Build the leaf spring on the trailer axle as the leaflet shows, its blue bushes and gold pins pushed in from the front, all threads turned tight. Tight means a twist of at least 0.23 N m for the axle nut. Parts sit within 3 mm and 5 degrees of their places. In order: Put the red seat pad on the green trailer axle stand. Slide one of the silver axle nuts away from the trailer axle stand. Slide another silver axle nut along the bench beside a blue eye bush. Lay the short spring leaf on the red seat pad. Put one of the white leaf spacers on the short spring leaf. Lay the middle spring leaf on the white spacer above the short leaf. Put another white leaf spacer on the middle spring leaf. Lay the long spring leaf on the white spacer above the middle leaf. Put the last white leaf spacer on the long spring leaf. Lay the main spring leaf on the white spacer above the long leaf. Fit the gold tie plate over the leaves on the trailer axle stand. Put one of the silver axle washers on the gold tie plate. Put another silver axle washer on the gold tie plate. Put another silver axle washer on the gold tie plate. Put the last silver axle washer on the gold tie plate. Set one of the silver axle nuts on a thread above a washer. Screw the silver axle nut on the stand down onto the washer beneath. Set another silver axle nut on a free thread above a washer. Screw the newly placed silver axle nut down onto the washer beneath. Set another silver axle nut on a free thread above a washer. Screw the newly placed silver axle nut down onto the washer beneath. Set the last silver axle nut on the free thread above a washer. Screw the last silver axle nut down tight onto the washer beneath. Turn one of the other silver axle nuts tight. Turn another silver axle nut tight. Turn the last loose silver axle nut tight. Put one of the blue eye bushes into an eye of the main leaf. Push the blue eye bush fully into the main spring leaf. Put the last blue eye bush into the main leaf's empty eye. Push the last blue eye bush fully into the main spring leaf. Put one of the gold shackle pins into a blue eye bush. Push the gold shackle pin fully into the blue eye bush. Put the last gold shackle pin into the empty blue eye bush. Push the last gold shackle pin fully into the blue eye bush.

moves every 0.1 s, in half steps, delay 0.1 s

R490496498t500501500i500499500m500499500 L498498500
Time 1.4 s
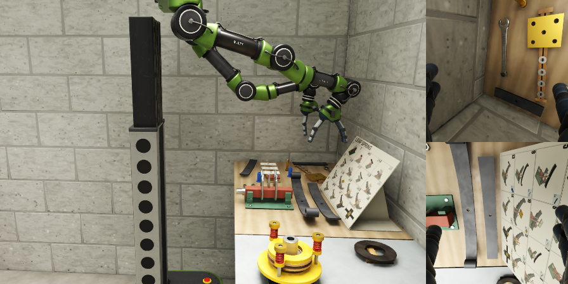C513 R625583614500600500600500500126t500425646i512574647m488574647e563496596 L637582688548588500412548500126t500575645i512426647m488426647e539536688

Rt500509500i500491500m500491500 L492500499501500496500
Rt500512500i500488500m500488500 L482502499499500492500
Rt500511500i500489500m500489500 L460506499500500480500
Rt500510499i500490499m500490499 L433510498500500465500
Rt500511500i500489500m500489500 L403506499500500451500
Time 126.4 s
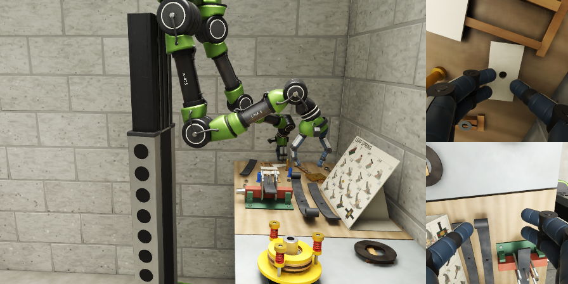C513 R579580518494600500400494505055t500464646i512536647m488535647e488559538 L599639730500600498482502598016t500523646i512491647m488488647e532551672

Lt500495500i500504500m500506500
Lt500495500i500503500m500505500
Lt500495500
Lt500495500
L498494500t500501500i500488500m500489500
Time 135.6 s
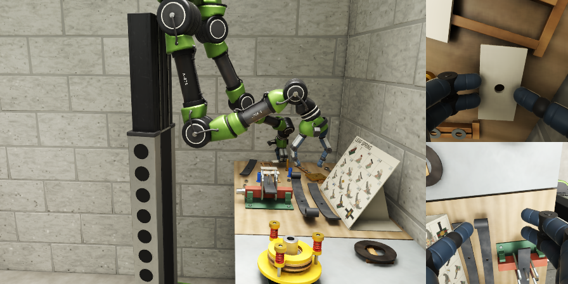C513 R579580518494600500400494505055t500464646i512536647m488535647e488559538 L598643731500600500485500599032t500526629i512476631m488476630e534550673

L437500491502518500500
L425502490502522500500
L423502488502522502500
L435502489502520502500
L452504493502516500500
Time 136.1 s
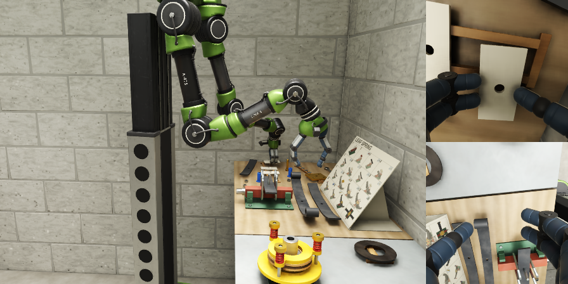C513 R578580518494600500400494505055t500464646i512536647m488535647e488559538 L585643730499600501498499600032t500526629i512476631m488476630e521556667

L472510495500510500500
L486516499
L494516500
L498514500
hold
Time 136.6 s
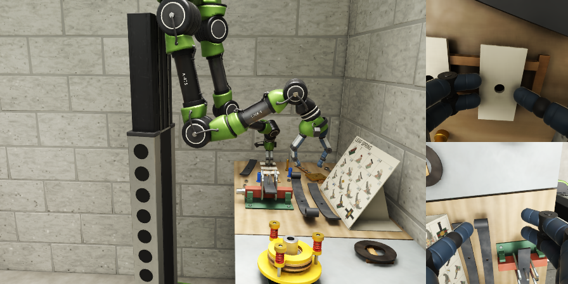C513 R579580518494600500400494505055t500464646i512536647m488535647e488559538 L581646729499600501504499600032t500526629i512476631m488476630e515558664

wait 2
L498500498t500498499m500502500
Lt500499500i500501500m500501500
Lt500501500i500499500m500499500
Lt500502500i500498500m500497500
Lt500504500i500496500m500496500
Lt500505500i500495500m500495500
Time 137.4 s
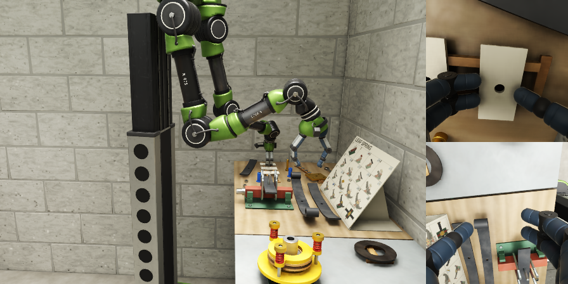C513 R578580518494600500400494505055t500464646i512536647m488535647e488559538 L581647729499600501504499600034t500526628i512475631m488475630e516558664

Lt500510505i500492503m500492503
Lt500508505
Lt500504503
hold
L498498498i500499500m500496502
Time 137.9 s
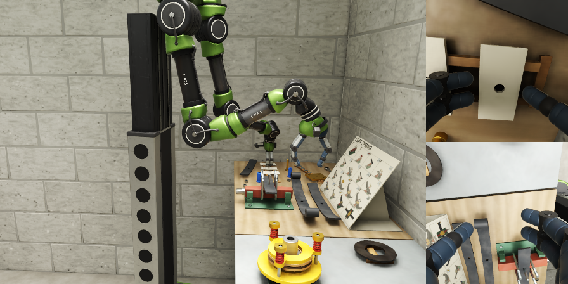C513 R578580518494600500400494505055t500464646i512536647m488535647e488559538 L581647729499600501504499600051t500536633i512467634m488468632e516558664

L498492498
L498482498m500495502
L498466500502496500500m500496501
L498452500502490500500m500500499
L498452500500468500500
L498460500498444498500
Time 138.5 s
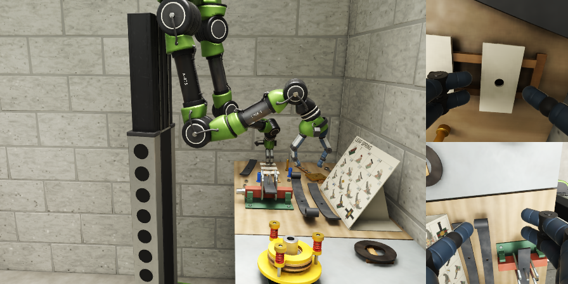C513 R579580518494600500400494505055t500464646i512536647m488535647e488559538 L581643729499600501502499600053t500536633i512466634m488464634e514558663

L498468502498420498500m500501500
L498472502500406498500
L498472502500400500500
L498472502500398500500
L498472500498398498500
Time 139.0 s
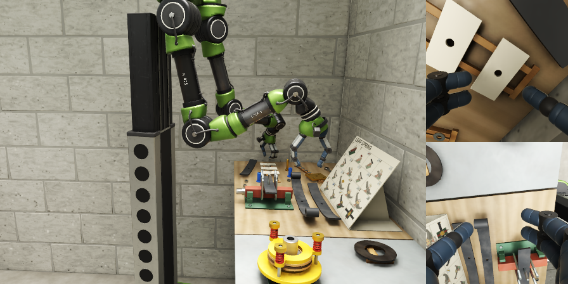C513 R579580518494600500400494505055t500464646i512536647m488535647e488559538 L581636729500600501450500587053t500536633i512466634m488466633e520556667

L496472500498396498500
L496472500498398498500
L496472502498402500500
L498478502498420500500
L498484500498440500500
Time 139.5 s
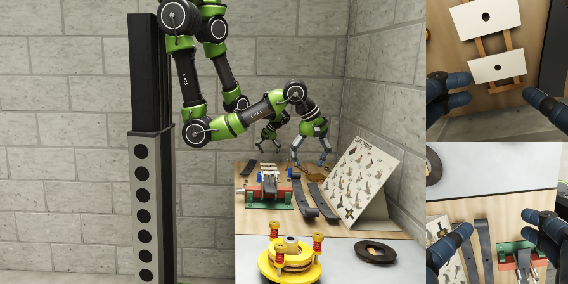C513 R578580518494600500400494505055t500464646i512536647m488535647e488559538 L580630730502600500405502530052t500536633i512466634m488466633e529552674

L498490498498466500500
hold
hold
hold
hold
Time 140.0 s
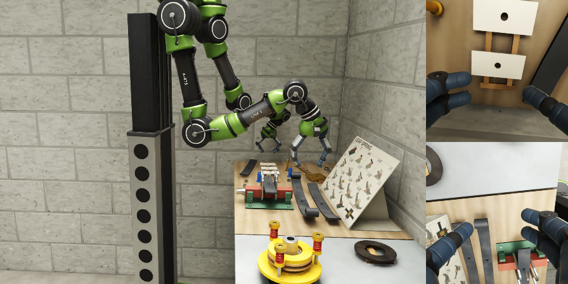C513 R579580518494600500400494505055t500464646i512536647m488535647e488559538 L581628730501600500400502503052t500536633i512466634m488466633e531550678

Lt500505505i500495505m500495505
Lt500518512i500482512m500483512
Lt500531513i500474513m500474513
Lt500531508i500471508m500471508
Lm500481503
Lt500511499i500486500m500487500
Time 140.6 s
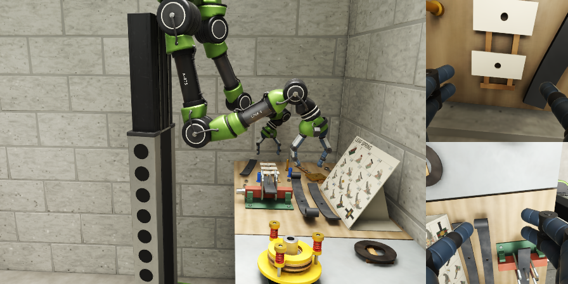C513 R579580518494600500400494505055t500464646i512536647m488535647e488559538 L581628730502600500400502504108t500564646i512440647m488439647e531550678

Li500493499
hold
Lt500496500i500504500m500504500
L496504500t500488500i500512500m500512500
L498510500t500488500i500512500
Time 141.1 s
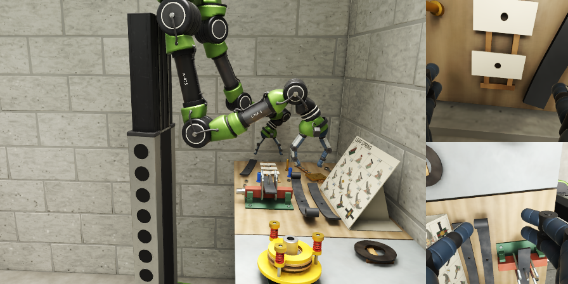C513 R579580518494600500400494505055t500464646i512536647m488535647e488559538 L581628730502600500400502504126t500573646i512429647m488430647e531550678

L498520498t500489499i500510499m500509499
L498526498t500496500i500502500m500502500
L498532498t500498500i500502500m500502500
L498534498t500496501i500504501m500503501
L498534498t500489501i500509501m500509501
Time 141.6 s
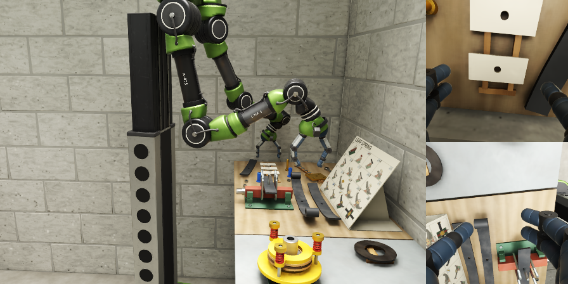C513 R579580518494600500400494505055t500464646i512536647m488535647e488559538 L581634730501600500400501504104t500561646i512440647m488440647e533549679

L498534498t500498500i500501500m500501500
L498536498502498498500t500503499
L498538498i500496499
L496536498m500498499
L498530500500500500500
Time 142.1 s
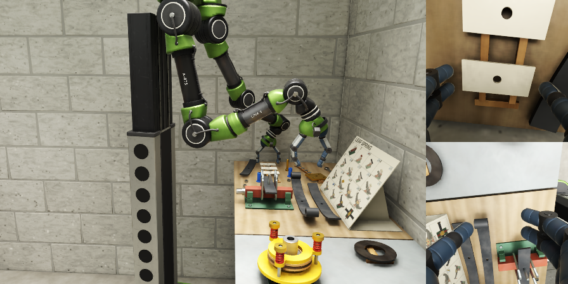C513 R579580518494600500400494505055t500464646i512536647m488535647e488559538 L580642730502600500400502503100t500559645i512442647m488442647e536547681

L498520500
hold
hold
Lt500495500i500504500m500505500
Lt500494500i500505500
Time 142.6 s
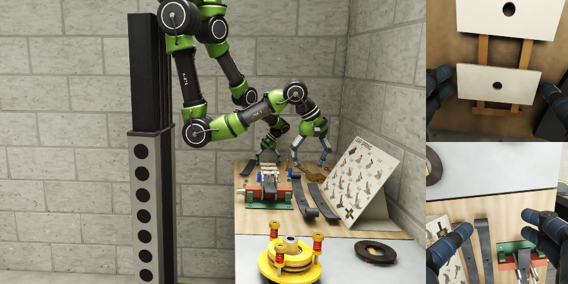C513 R579580518494600500400494505055t500464646i512536647m488535647e488559538 L581645730502600500400502503101t500559645i512442647m488442646e539544684

Li500505500m500505500
Lt500494500i500505500m500506500
Lt500494500i500505500m500505500
Lt500494500i500505500m500506500
Lt500497500i500502500m500503500
Lt500491501i500507501m500507501
Lt500484500i500512501m500512501
Lt500482499i500513500m500514500
Li500514500m500515500
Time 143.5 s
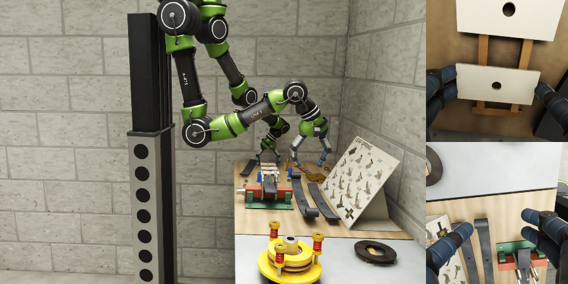C513 R579580518494600500400494505055t500464646i512536647m488535647e488559538 L581645730502600500400502503085t500550645i512449647m488448647e539544684

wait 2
L498484498
L498468496
L501444490502496494500
L509426478505492486500
L523422447508482468500
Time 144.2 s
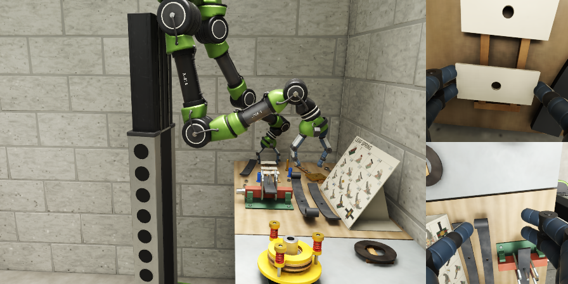C513 R579580518494600500400494505055t500464646i512536647m488535647e488559538 L581641730502600500400502503085t500550645i512449647m488448647e536547681

L534426414510470453500
L538432380505458444500
L537432358499450444500
L530430344491446450500
L522432339484444459500
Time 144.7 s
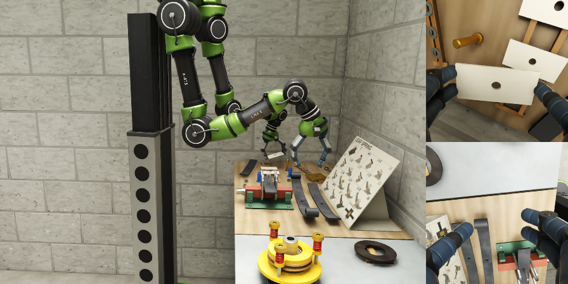C513 R578580518494600500400494505055t500464646i512536647m488535647e488559538 L588626712531595509407532482085t500550645i512449647m488448647e515558663

L512434337478444469500
L501438336475444477500
L493442332471446485500
L485446331472448493500
L477452331472450499500
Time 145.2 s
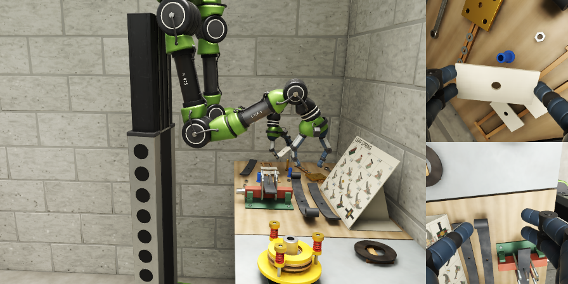C513 R578580517494600500400494505055t500464646i512536647m488535647e488559538 L592613679546588514431546444085t500550645i512449647m488448647e497561651

L469458331472452507500
L461464332473452511500
L455470332473452517500
L447476335473454521500
L439484337475454523500
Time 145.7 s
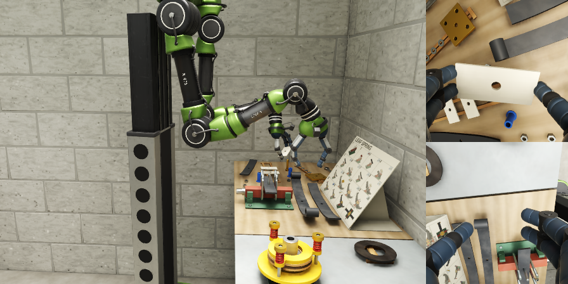C513 R578580517494600500400494505055t500464646i512536647m488535647e488559538 L586604644537592514455531416085t500550645i512449647m488448647e487561650

L430490339477456527500
L422498342480456531500
L414504350480458533500
L413510364480462533500
L424512394483470529500
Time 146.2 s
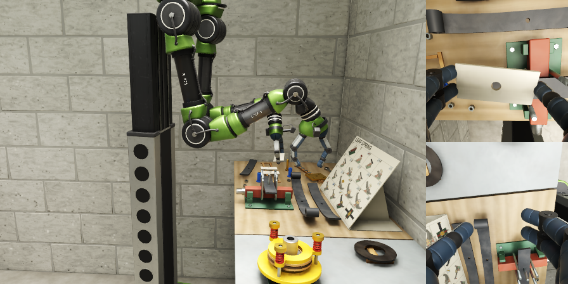C513 R578580517494600500400494505055t500464646i512536647m488535647e488559538 L571602611515598509480511403085t500550645i512449647m488448647e487560654

L442512425489478523500
L466508458493486512500
hold
hold
hold
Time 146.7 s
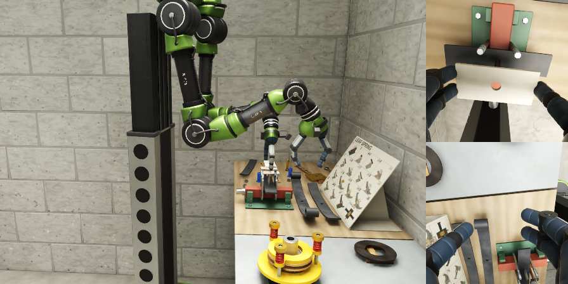C513 R578580517494600500400494505055t500464646i512536647m488535647e488559538 L560604595500600502495503400085t500550645i512449647m488448647e487560656

hold
hold
hold
L500500502
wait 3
L498516502
L498532502
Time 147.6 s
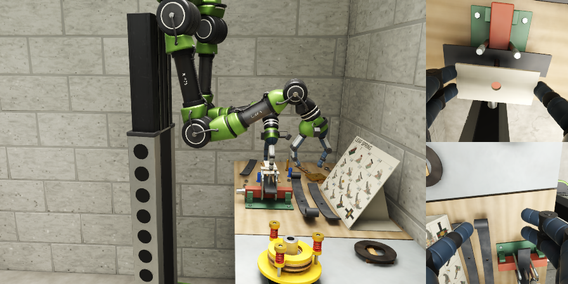C513 R578580517494600500400494505055t500464646i512536647m488535647e488559538 L560605595500600502495502400085t500550645i512449647m488448647e487560656

L496550502
L496556500
L496548500500502500500
L498534500
hold
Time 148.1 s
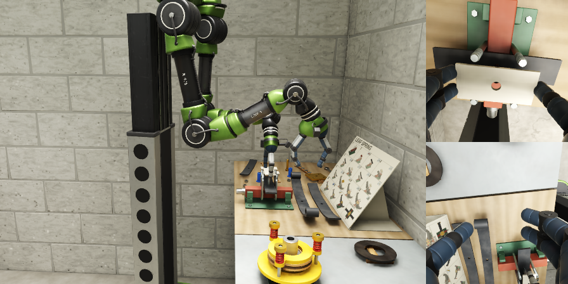C513 R578580517494600500400494505055t500464646i512536647m488535647e488559538 L560614595500600502495502400085t500550645i512449647m488448647e487560656

hold
hold
hold
L498508502
L498518502
L498532502
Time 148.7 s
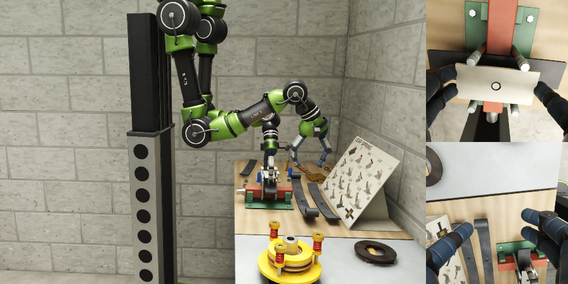C513 R578580517494600500400494505055t500464646i512536647m488535647e488559538 L560616595500600502494502400085t500550645i512449647m488448647e487560656

L498540500
L498538500
L498530500
L498518500
hold
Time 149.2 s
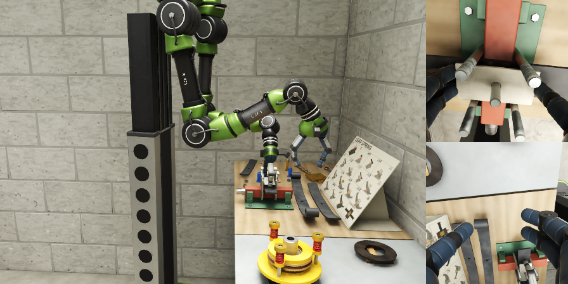C513 R578580517494600500400494505055t500464646i512536647m488535647e488559538 L560624595500600502494502400085t500550645i512449647m488448647e487560656

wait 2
Lt500487500i500510500m500511500
Lt500496500i500504500m500504500
Lt500501500i500499500m500499500
Lt500502500i500498500m500498500
Lt500503500i500497500m500497500
Lt500504500i500496500m500496500
Lt500509500i500493500m500493500
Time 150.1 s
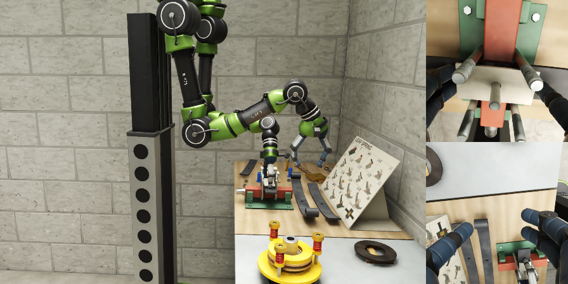C513 R578580517494600500400494505055t500464646i512536647m488535647e488559538 L560624595500600502494502400091t500553645i512446647m488446647e487560656

Lt500507500i500495500m500496500
hold
hold
L498498502
L498492502
L498480502
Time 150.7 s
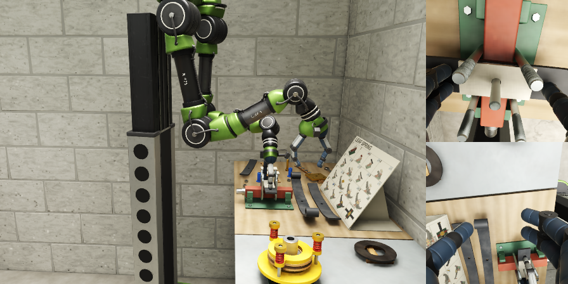C513 R578580517494600500400494505055t500464646i512536647m488535647e488559538 L560624595500600502494502400103t500561645i512441647m488441647e487560656

L498456500
L500432500500498500500
L512418501500494500500
L528418503500488500500t500494501i500504500m500504500
L564444505500474502500t500486501i500512500m500512500
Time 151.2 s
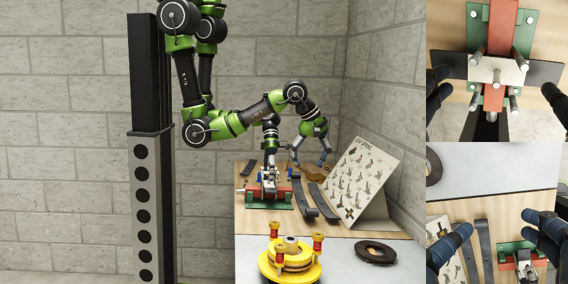C513 R578580517494600500400494505055t500464646i512536647m488535647e488559538 L561613596500600502496502400103t500561645i512441647m488441647e487560656

L600474505500460502500m500512500
L635504507500446500500t500489500i500512500m500512500
L651520508500440500500t500489500i500512500m500512500
L657528510500436498500t500489500i500512500m500512500
L657530510500436498500t500498500i500502500m500502500
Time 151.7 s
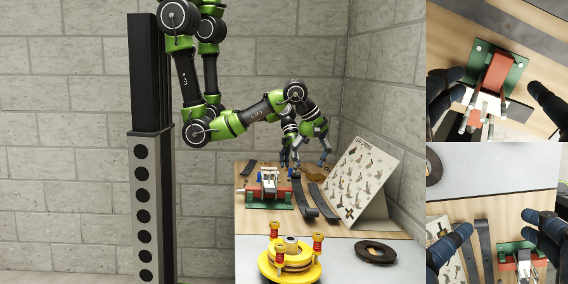C513 R579580517494600500400494505055t500464646i512536647m488535647e488559538 L585610597498600502528502404067t500542646i512458647m488458647e500561649

L653530510502436498500t500493499i500506500m500506500
L643526511502442498500t500498500i500501500m500501500
L615520508500454498500t500492498i500506499m500506499
L580514506500466498500t500499500i500502500m500502500
L542508504i500502500
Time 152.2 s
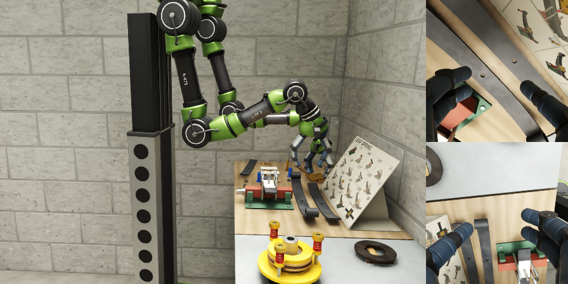C513 R579580517494600500400494505055t500464646i512536647m488535647e488559538 L615616599497600501564503424053t500534645i512464646m488465646e522557641

hold
hold
L498498500
hold
hold
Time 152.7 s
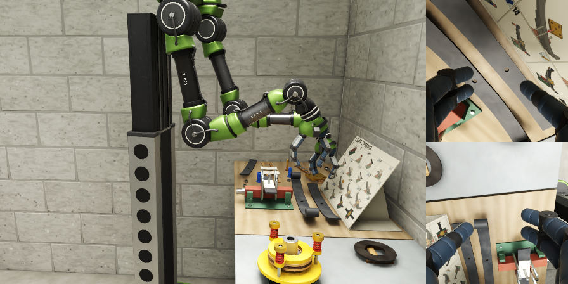C513 R578580517494600500400494505055t500464646i512536647m488535647e488559538 L618617599498600501569502427053t500536645i512465647m488465647e526556640

B498502503
B493509512
B486519526
B478530540
B471539551
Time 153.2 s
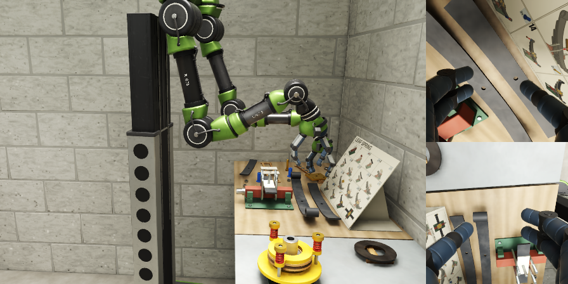C513 R580581527494600501400494500055t500464646i512536647m488535647e488559543 L616617610498600502572503431053t500536645i512465647m488465647e522556646

B465546561
L496498508 B460550568
B458552572
B457553573
B458551572
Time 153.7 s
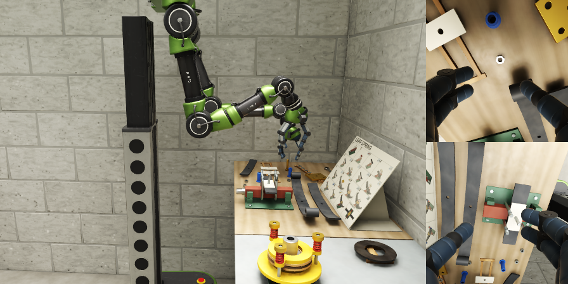C513 R578580585494600498403494478055t500464646i512536647m488535647e486560576 L594617674498600500586502449053t500536645i512465647m488465647e497556683

B461548567
B466543560
B472536550
B479528538
B487518524
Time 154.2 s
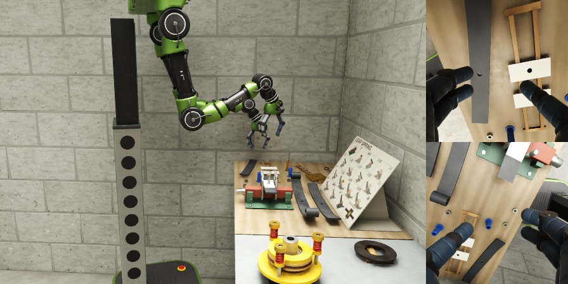C513 R565580635495600497410494457055t500464646i512536647m488535647e477559608 L562617725498600500595502469053t500536645i512465647m488465647e464556715

B494508511
hold
hold
hold
hold
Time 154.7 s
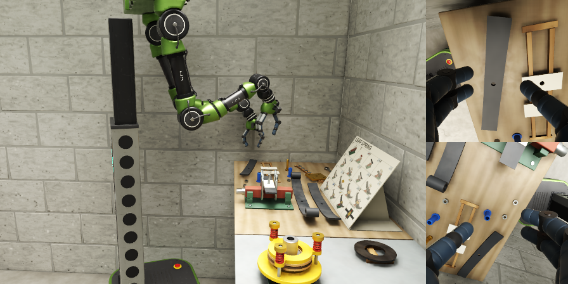C513 R564581640494600497411494455055t500464646i512536647m488535647e475559613 L558617730498600500596502471053t500536645i512465647m488465647e457555720

hold
R491500509492490498500 L495522515
R492506512482478495500 L500546522
R490518520464456491500 L503568529
R488528528449436485500 L504568527
